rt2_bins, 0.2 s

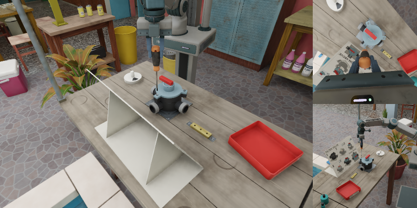R 678 254 283, 0 0 -100, -51 86 0, 30. Camera 1201 613 581, -63 -44 -65, -55 83 -3

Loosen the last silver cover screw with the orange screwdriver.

0 127 128 137 128 128 63 208
